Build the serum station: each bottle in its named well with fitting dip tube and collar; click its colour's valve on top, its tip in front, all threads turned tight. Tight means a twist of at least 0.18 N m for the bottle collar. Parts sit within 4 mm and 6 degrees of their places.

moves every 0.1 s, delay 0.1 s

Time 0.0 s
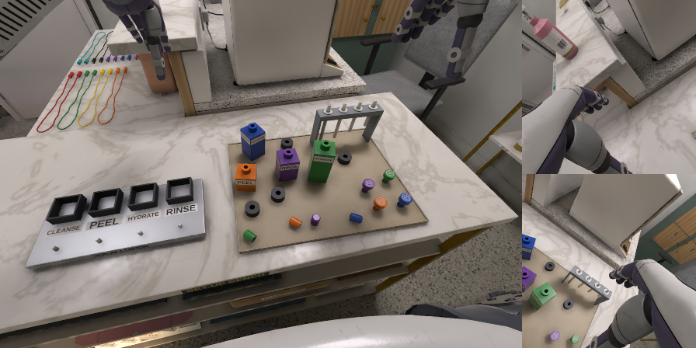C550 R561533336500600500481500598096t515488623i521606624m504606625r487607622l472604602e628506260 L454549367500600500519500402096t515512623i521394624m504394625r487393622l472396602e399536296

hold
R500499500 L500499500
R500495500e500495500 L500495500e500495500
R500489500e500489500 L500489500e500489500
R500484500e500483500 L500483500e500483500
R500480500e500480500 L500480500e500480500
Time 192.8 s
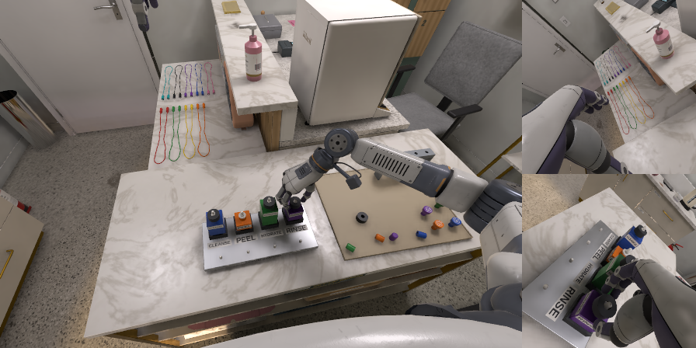C550 R528642342500600500412500453037t515521624i524573625m506573625r490540566l478539558e607587303 L454529367500600500519500402096t515512623i521394624m504394625r487393622l472396602e405525296

R499500500500441499500l500500502
R500500499500442499500
R500500499500441499500e459493527
R500499499500448499500t500504500i499496500m500496500e467484525
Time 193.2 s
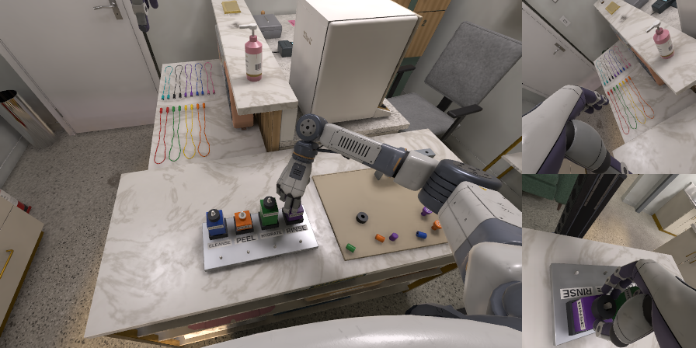C550 R527642342499600500475500403037t515521624i524573625m506573625r490540566l478539560e591586315 L454529367500600500519500402096t515512623i521394624m504394625r487393622l472396602e405525296

R500499500500468499500
R501500500500487499500t500504500i500496500m500496500
Rt500504500i500496500m500496500
Rt500499500m501496500
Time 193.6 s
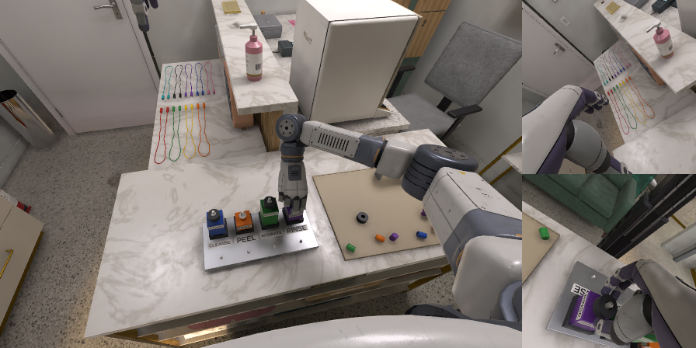C550 R528642342499600500505500400030t515524624i524568625m506569625r490540566l478539560e586583319 L454529367500600500519500402096t515512623i521394624m504394625r487393622l472396602e405525296

Ri500496500m501500500
Rt500507499i500499500m500498499r500500499
R499500500500501500500t501517496i499497499m499495498r500500497l501500498
R500500501500519500500t502524494i499493498m499491497
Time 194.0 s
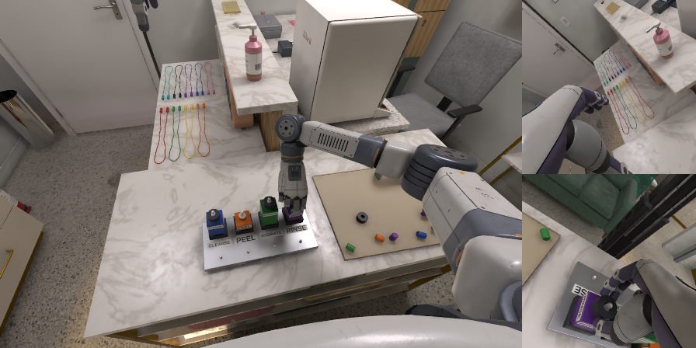C550 R528642341500600500504500400029t515523624i524567625m506567625r490540566l478539560e586583319 L454529367500600500519500402096t515512623i521394624m504394625r487393622l472396602e405525296

R500500501500541500500t501521494i499491497r500500497l501500497e525503487
R501501501500555500500t502520494i499490497m500489496r500500497
R501500500500558500500r500500497l501500498
R501500501500559500500r500500497l500500498e544500470
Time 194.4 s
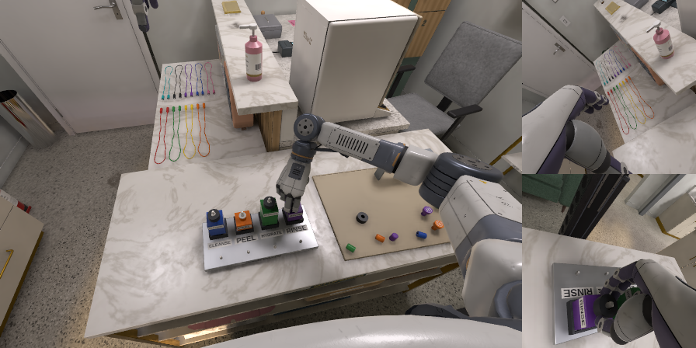C550 R527642342500600500441500419026t514526624i524567625m506568625r490540562l479540556e598584311 L454529367500600500519500402096t515512623i521394624m504394625r487393622l472396602e405525296

R500500501500559500500
R500500501501557501500r500500497l500500498
R501500501501556501500
R501500501501553501500r500501498l500501498
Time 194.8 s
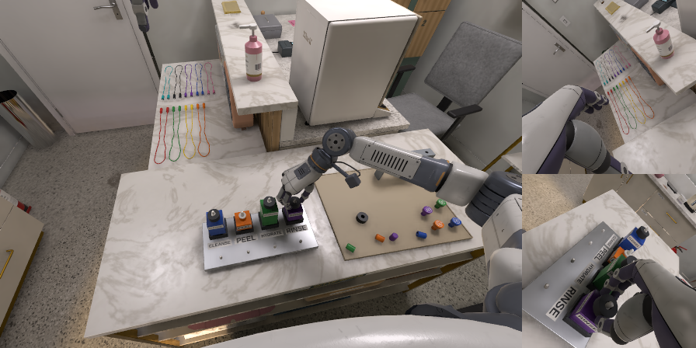C550 R528642342501600500403501478026t515526624i524567625m506568625r490540559l479540554e611583302 L454529367500600500519500402096t515512623i521394624m504394625r487393622l472396602e405525296

R501500500500549500500e520499477
R500500499500547500500e511515475
R499500499500548500500t503520494r499501499l500501498e501533471
R499500499500549500500e489548468
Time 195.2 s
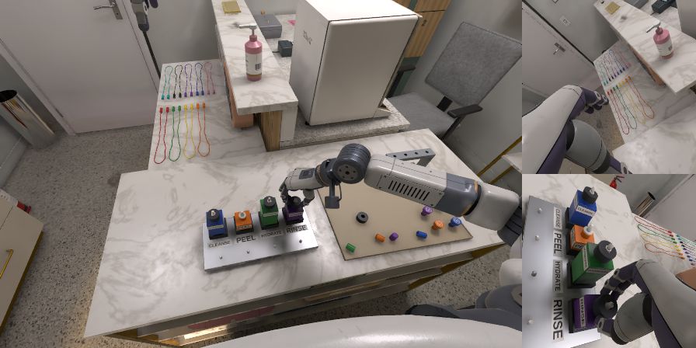C550 R528642342501600500411501546026t515526624i524567625m506568625r491541558l479541552e619584291 L454529367500600500519500402096t515512623i521394624m504394625r487393622l472396602e405525296

R501500500501552500500e478553471
R502501501501556500500r500501499
R501501501500559500500
R500500500500559499500t503518495i498491498m500490497
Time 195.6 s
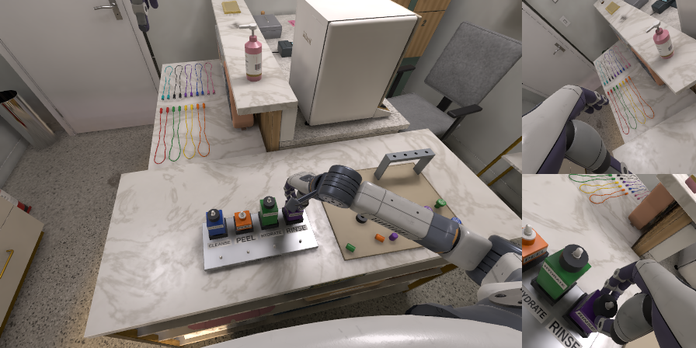C550 R528642342499600500466499594026t515526624i524567625m506567625r490542556l478541551e612603281 L454529367500600500519500402096t515512623i521394624m504394625r487393622l472396602e405525297

R500500499500543499500t501508498i499496499m500495499
R500500499500518499500t500499500i500501500m500501500r500499500
R501501500499487499500t500497500i500502500m500502500
R500501500499461499500t500496500i500504500m500504500
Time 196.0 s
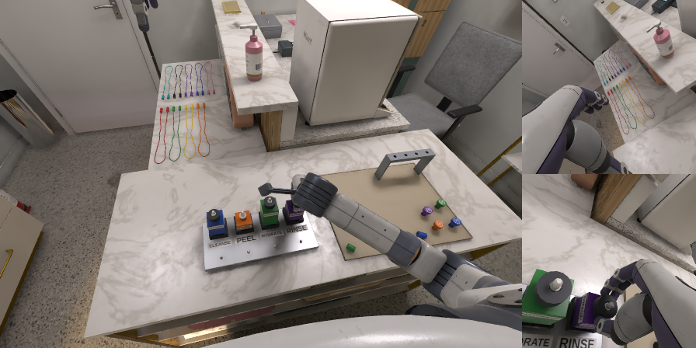C550 R528643342499600500505500600030t515524624i524568625m506569625r490541556l478541551e600615279 L454529367500600500519500402096t515512623i521394624m504394625r487393622l472396602e406525296

R500500500500446499500
R500500500500442500500
R499500500499444501500i500502500m500502500r500500503l501498502e534453515
R499499501499449501500r500499504l500498505
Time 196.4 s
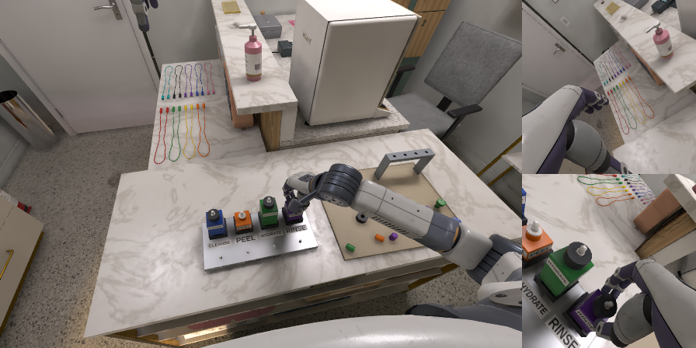C550 R528643342501600500442501581035t515521624i524571625m506572625r490541556l478541551e612603281 L454529367500600500519500402096t515512623i521394624m504394625r487393622l472396602e405525297

R499499501500452501500r500499507l500499504e512465523
R499500500500452501500i500501500l500499506e504467528
R500499501500452501500r500500504e495476529
R500499501499449501500r500500502
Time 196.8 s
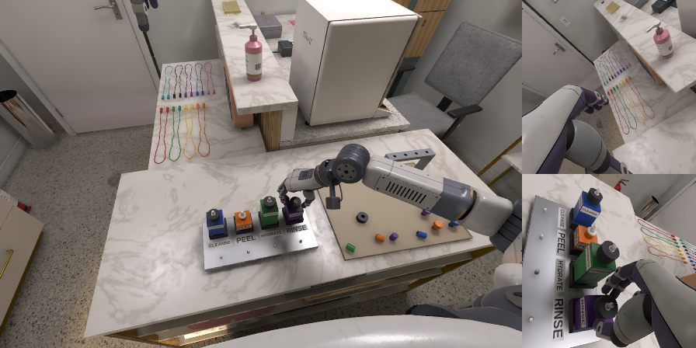C550 R528643342501600501402501518037t515521624i524573625m506573625r490540564l478539558e617585293 L454529367500600500519500402096t515512623i521394624m504394625r487393622l472396602e405525296

R499500500499446501500r500500502l501500502
R498499499499444501500
R498499499499442500500
R499499499499441500500
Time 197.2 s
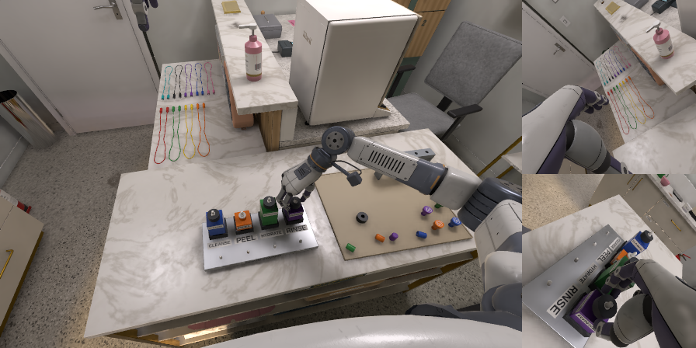C550 R528643342500600500417500444037t515521624i524573625m506573625r490540566l479539560e605588304 L454529367500600500519500402096t515512623i521394624m504394625r487393622l472396602e405525296

R499499499500441500500e458493534
R499500499500441500500
R500500499500442499500t500502500i500498500m500497500e461487527
R500500499499457499500t500504500i500496500m500495500e472487520
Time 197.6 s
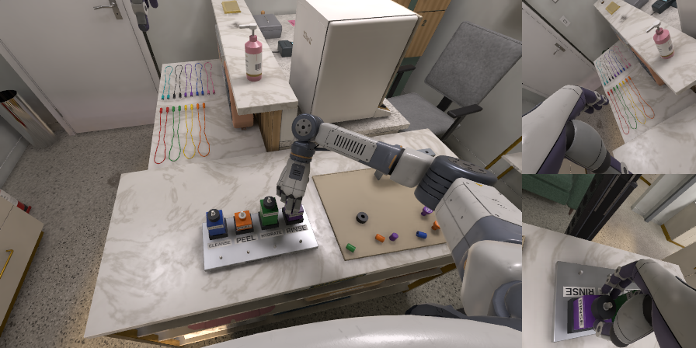C550 R527643341499600500486500401037t515521624i524573625m506573625r490540566l479539560e589585317 L454529367500600500519500402096t515512623i521394624m504394625r487393622l472396602e405525296

R500499500500479499500i500496500m500495500
R501500500500494499500t500504500i500496500m500495500
Rt500498500i500496500m500495500e499496502
Ri500496500m500500499
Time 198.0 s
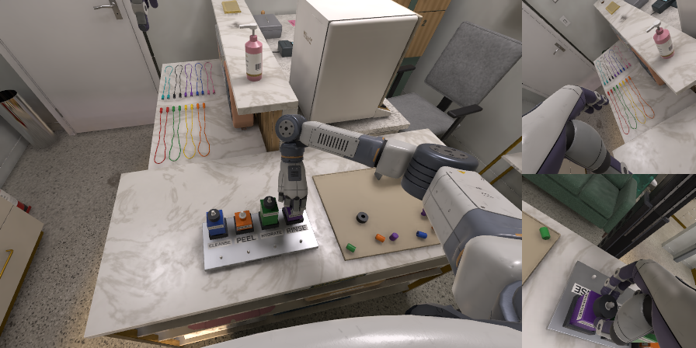C550 R528642342500600500504500400030t515523624i524568625m506568626r490540566l479539560e586582319 L454529367500600500519500402096t515512623i521394624m504394625r487393622l472396602e405525296

R500500500500500500500i500496500
Ri500495500m500501500
R500499500500508500500t500507499i499498499m500497499
R500500501500530500500t501514497i499496498m500493498r500500497l500500498
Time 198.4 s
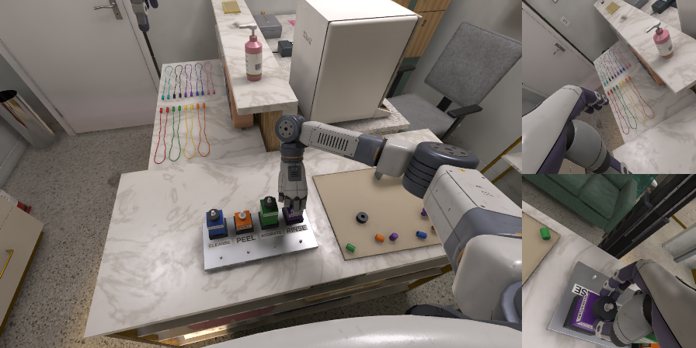C550 R528642341500600500501500400030t515521624i524565626m506567625r490540566l479539560e587582319 L454529367500600500519500402096t515512623i521394624m504394625r487393622l472396602e405525296

R500500501500549500500t501517497i499495498m500492498l501500497
R501500501500557500500t502516497i499493498r500500497e540503476
R501500501500559500500t503517496i498492498m499491497r500500497l501500497
R501500501500559500500t503518495i498490497m499490496r500500497
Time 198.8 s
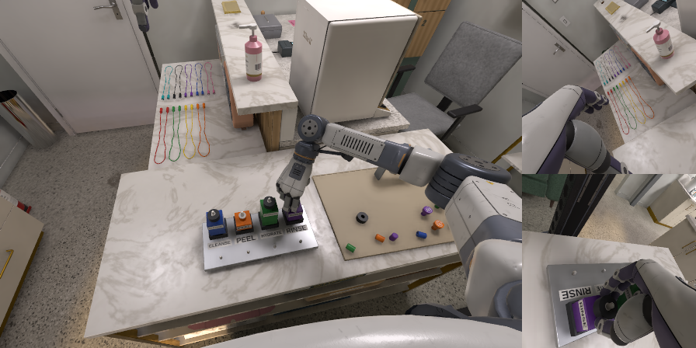C550 R527643342500600500441500419027t514524624i524565625m507567625r490540563l480539557e596583313 L454529367500600500519500402096t515512623i521394624m504394625r487393622l472396602e405525296

R501500501500559500500t503519495m499489496r500500497l500500497
R501500501501557501500r500500497e538491470
R501500500501554501500m500490497l500500498
R501501500501551500500e523502472
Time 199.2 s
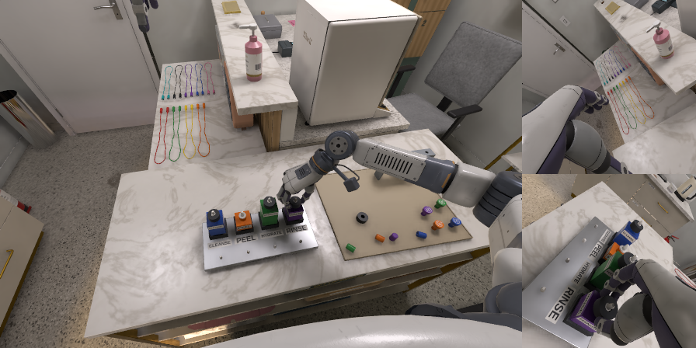C550 R528643342501600500400501497026t515524624i524565625m506566625r491540559l479539553e616580298 L454529367500600500519500402096t515512623i521394624m504394625r487393622l472396602e405525296

R500501499500548500500r500501498l500501499e513518470
R500501499500548500500e504532468
R500500500501549500500e494545466
R501500500501552500500r499501499l500501499e481554466
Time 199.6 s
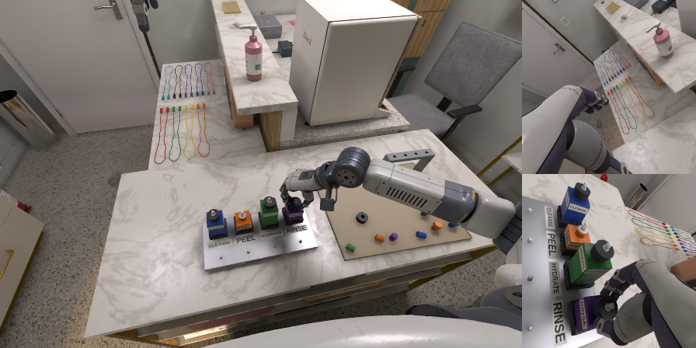C550 R528643342500600499420500560026t515524624i524565625m506566625r491541557l479540552e618592286 L454530367500600500519500402096t515512623i521394624m504394625r487393622l472396602e405525296

R502500500501556500500
R501500500500558499500
R500501500500560499500r500502499l500501499
R500501499500551499500t501512498i499494499m500494498r500501500
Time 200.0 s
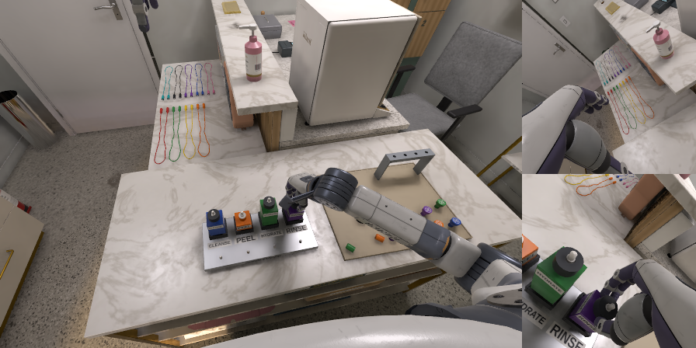C550 R528643342499600500478500597026t515524624i524565625m506566625r490541557l478541552e608608279 L454529367500600500519500402096t515512623i521394624m504394625r487393622l472396602e405525297

R500500499500529499500t500502500i500499500m500499500r500499500l500500501
R500500499500500499500t500498500i500502500m500502500l500499501
R500501500500470499500t500497500i500504500m500504500r500499500
R500501500500451499500t500496500i500504500m500504500
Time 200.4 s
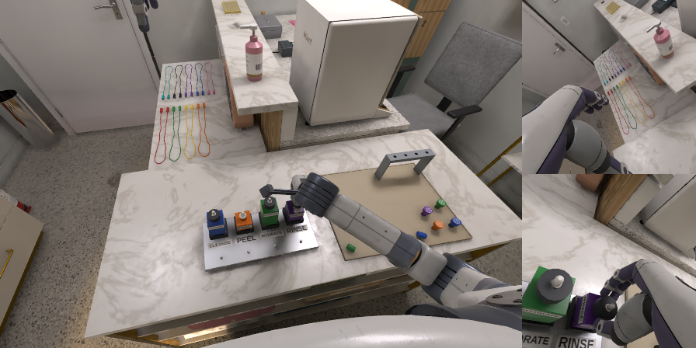C550 R528643342500600500496500600031t515522624i524568625m506568625r490541557l478540552e601615277 L454530367500600500519500402096t515512623i521394624m504394625r487393622l472396602e405525296

R500500501500443500500
R499499500499443501500t500499500i500502500m500503500r500500501l501500501
R498499500500444501500i500502500r500500502l501499504e530450524
R498499501500446501500t501501500i500502500m500502500r500499506l501499503e520448532
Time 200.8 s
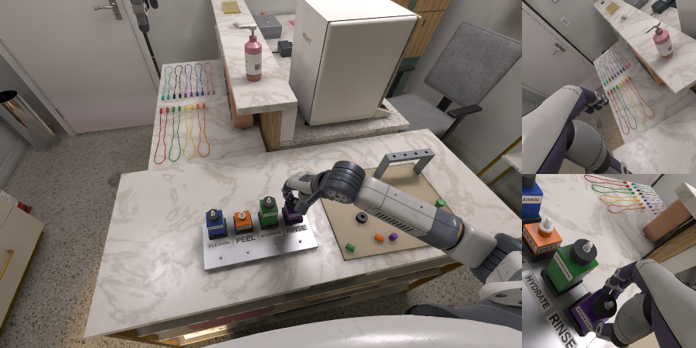C550 R528643342501600500426501567037t514519624i524571625m506572625r490541558l478540553e616596283 L454529367500600500519500402096t515512623i521394624m504394625r487393622l472396602e405525296

R500499501500449501500i500502500r500499504e508456533
R501499502500452501500l500500502e496473529
R500499501500451501500r500500502
R499499500499447501500
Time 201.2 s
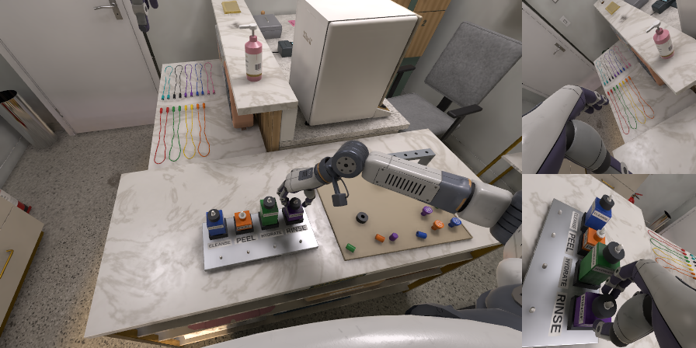C550 R528643342501600501401501512038t515520624i524573625m506573625r490540562l478539556e618585293 L454529367500600500519500402096t515512623i521394624m504394625r487393622l472396602e405525296

R498499499499444501500r500500502l500500502
R498500499499443500500r500500502
R498500499500442500500r500500502
R499500499500442500500r500500502l501500502e458494534
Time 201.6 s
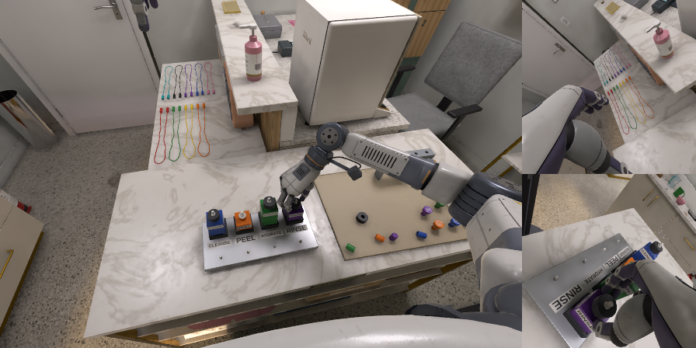C550 R528643342500600500421500439038t515520624i524573625m506573625r490540564l478539558e606587304 L454529367500600500519500402096t515512623i521394624m504394625r487393622l472396602e405525296

R500499499500441499500
R500499499500441499500e459489528
R499500499500453499500t500505500i500495500m500495500
R500499500500474499500e483492512
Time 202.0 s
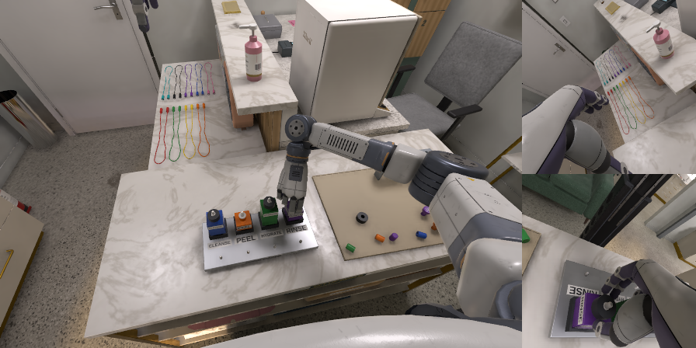C550 R527643342499600500497500400036t515521624i524572625m506572625r490540566l479539560e587584318 L454530367500600500519500402096t515512623i521394624m504394625r487393622l472396602e405525296

R501500500t500505500m500495500
Rt499500500i500495500m500495500
Rt500499500i499500500m500495500
Ri500501500m500495500
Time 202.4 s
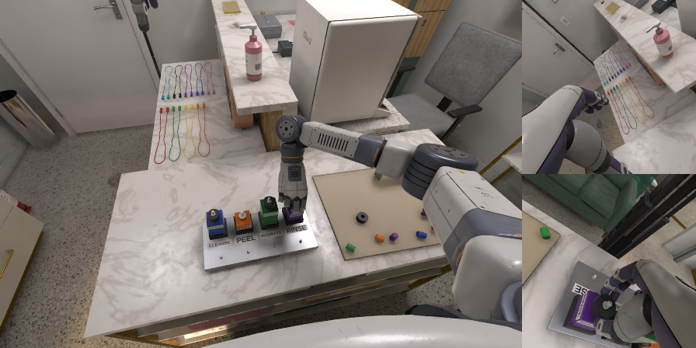C550 R527643342499600500504500400029t515522625i524567626m506566625r490540566l479539560e586582319 L454529367500600500519500402096t515512623i521394624m504394625r487393622l472396602e405525296

Rt501506499i500498499m500499499
R500500500500504499500t501515497i500493499m500496498r500501498l500500498
R500500500500523500500t501522494i499489497m500493496r500500497
R500500501500544500500t501519495i499491498r500500497l501500497
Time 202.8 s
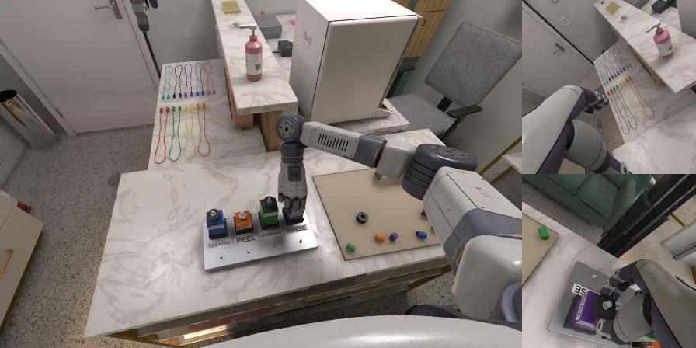C550 R527643342500600500492500400026t514525624i524567625m506565625r490540564l479539558e588583318 L454529367500600500519500402096t515512623i521394624m504394625r487393622l472396602e405525296

R501501501500556500500t503521494i498489497m499490496r500500497e539504477
R501500501500559500500t504524492i498488496m499488495r500500497l501501498
R501500501500559500500t505528491i498486496m499487495r500500497l500500498
R501500500500559501500t505531489i498484495m500485494r500500497l500500498
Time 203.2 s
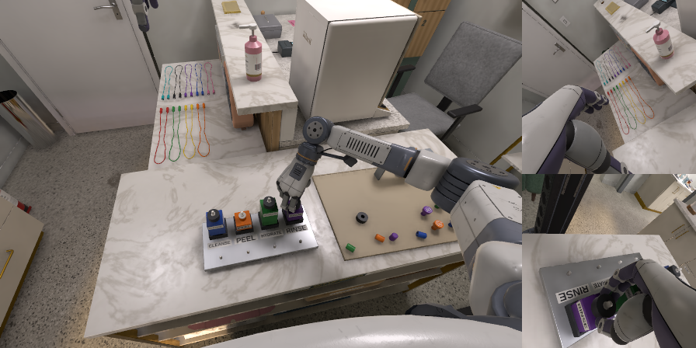C550 R527643342501600500430500429025t514526624i524567625m506565625r490540561l479540556e599584311 L454529367500600500519500402096t515512623i521394624m504394625r487393622l472396602e405525296

R501500500501558501500t506533487i497482494m500484493r500500497l500500498e541491468
R501500500501555501500l500501498
R501500500500551500500r500501498l500501498
R501500499500548500500l500501498e518503476
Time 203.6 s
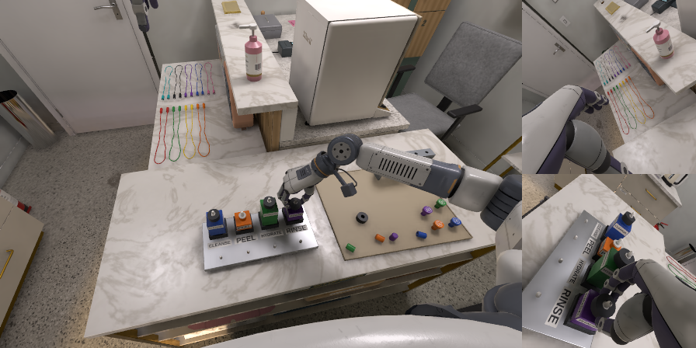C550 R528643342500600500400500500024t514526624i524566625m507565625r491540558l479540553e615582299 L454529367500600500519500402096t515512623i521394624m504394625r487393622l472396602e405525296

R500501499500546500500e510520473
R500501499501547500500r499501499l500501499e500536469
R500501499501549500500e489549467
R501501499501553500500e478553470
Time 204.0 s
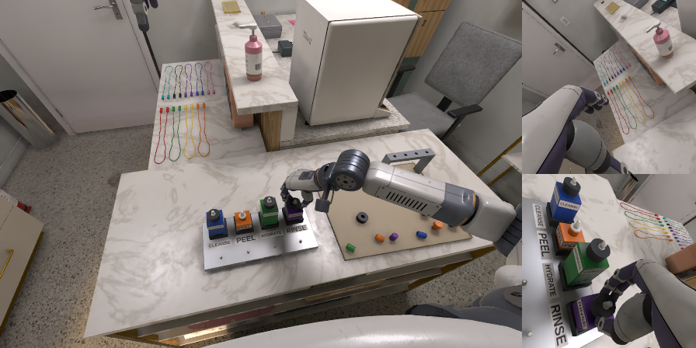C550 R528643342500600500421500561024t514526624i524566625m507565625r490541557l478541551e619588288 L454529367500600500519500402096t515512623i521394624m504394625r487393622l472396602e405525296

R501501499500557500500r500502499
R501501500500559500500
R500500499500559499500t505529489i497484495m499487494
R500500499500541499500t502512497i499493498m499494498r500499500
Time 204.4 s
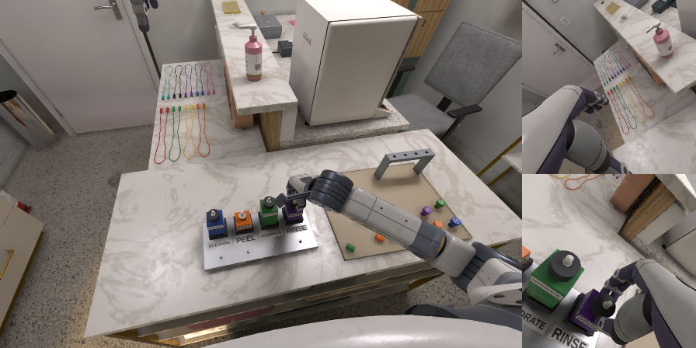C550 R528643342499600500498500600024t514526624i524567625m507565625r490543556l478542551e602613279 L454530367500600500519500402096t515512623i521394624m504394625r487393622l472396602e405525296

R500500499500516499500t500499500i500501500m500501500
R501501500500484499500t500498500i500503500m501503500
R500501500500459499500t500496500i500505500m501505500
R500501500500446500500t500493500i500508500m500508500r500500503l501498502
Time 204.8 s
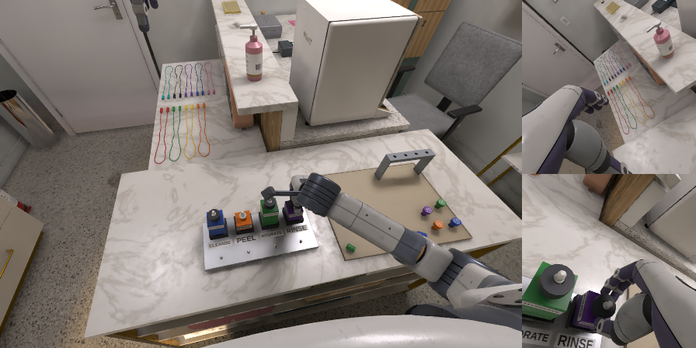C550 R528644342500600500487500599031t515523624i524570625m507568625r490542556l478542551e604611279 L454530367500600500519500402096t515512623i521394624m504394625r487393622l472396602e405525296

R499500500500442501500t500494500i500507500m500507500r500499504l501498503
R499499500500443501500t500498500i500502500r500497505l500498505e533451519
R499499501500446501500r500499506l500499504e522453525
R500499501500449501500e512456529
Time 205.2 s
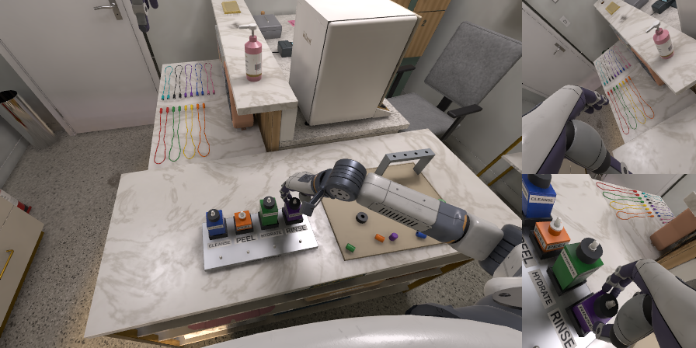C550 R528644342501600500426501567042t514518624i524575625m507575625r490540561l478539555e616597283 L454529367500600500519500402096t515512623i521394624m504394625r487393622l472396602e405525297

R500499501500452501500r500501503l501500502e501469527
R500499502500453501500r500500502
R499500500499450501500l500500502
R499500499499446501500
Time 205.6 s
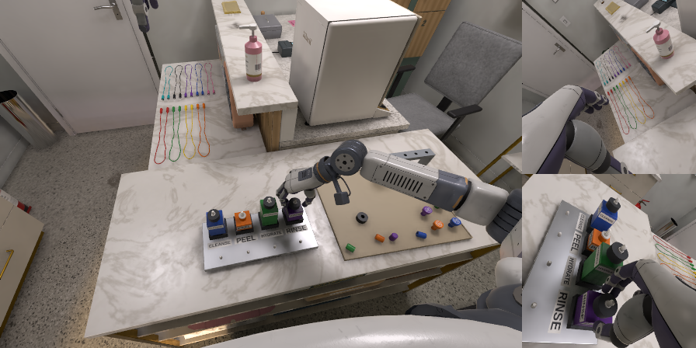C550 R528644342501600500400501496041t515519624i524574625m507575625r490540565l479539558e614586296 L454530367500600500519500402096t515512623i521394624m504394625r487393622l472396602e405525297

R499499499500443501500
R498500500500442501500
R499500500500442500500e458499534
R500500499500444499500t500505500i500496500m499496500
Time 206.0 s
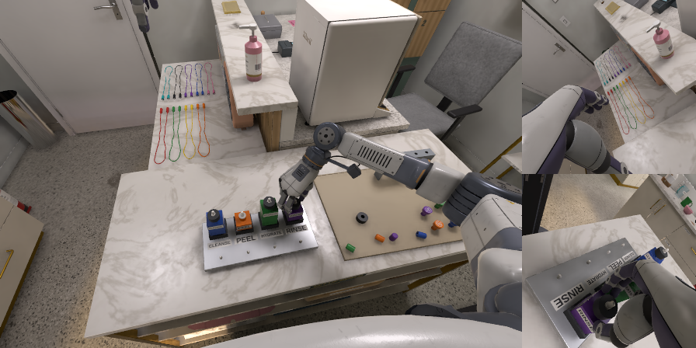C550 R527644342499600500427499432041t515519624i524574625m507575625r490540566l478539559e604588305 L454530367500600500519500402096t515512623i521394624m504394625r487393622l472396602e405525296

R500499500500462499500i500495500e473493521
R500500500500482499500m500496500
Rt500504500i500495500m500496500
Rt500504500i500495500m500496500
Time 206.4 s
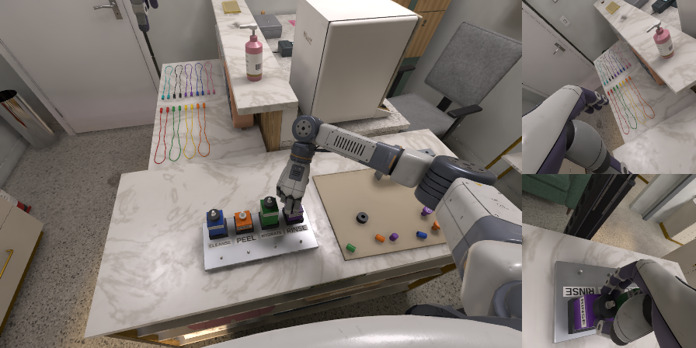C550 R528644342500600500464500407031t515523624i524569625m506570625r490540566l478539559e593586314 L454529367500600500519500402096t515512623i521394624m504394625r487393622l472396602e405525296

Rt500499500m500496500
Ri499500500m500496500
Rt501512498i499495499m500496499
Rt503527493i498489497m500492497r500500497l501501498
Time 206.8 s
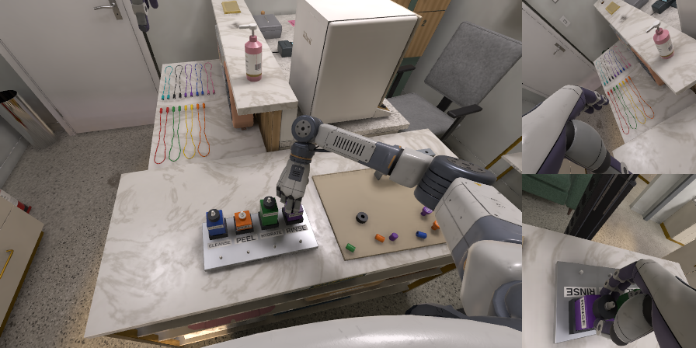C550 R528644342500600500464500407030t515522624i524567625m506566625r490540566l478539559e593586314 L454529367500600500519500402096t515512623i521394624m504394625r487393622l472396602e405525296

R500500500500503500500t503529491i498487496m500491496
R500500500500520500500t502525492r500500497l501501497
R500501500500540500500t502525492i498486496m499489496r500500497
R501501500500553500500t503526491i498485495m499487495r500500497l500500498
